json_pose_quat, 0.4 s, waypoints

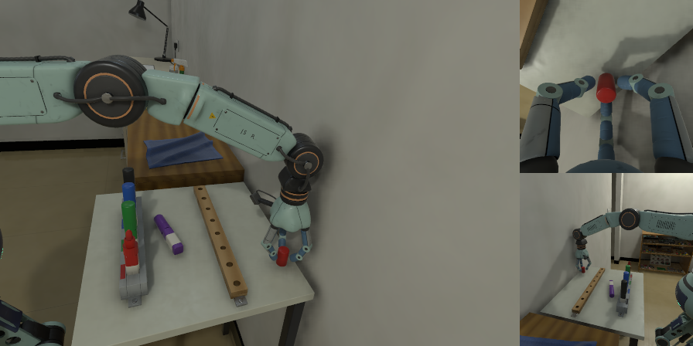R 671 -141 36, 1 0 -100, 98 19 1, 35, tips 0 -26 147, 22 13 146, -22 13 147. Base. Camera 375 -611 519, 36 81 -46, 93 -35 11
{"arm": {"position": [0.671, -0.141, 0.036], "rotation": [0.004, 0.637, 0.771, 0.000], "gripper": 0.035, "thumb": [0.000, -0.026, 0.147], "index": [0.022, 0.013, 0.146], "middle": [-0.022, 0.013, 0.147]}, "base": [0.000, 0.000, 0.000]}

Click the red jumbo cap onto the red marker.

{"arm": {"gripper": 0.009, "thumb": [0.000, -0.017, 0.147], "index": [0.016, 0.009, 0.147], "middle": [-0.014, 0.009, 0.147]}}
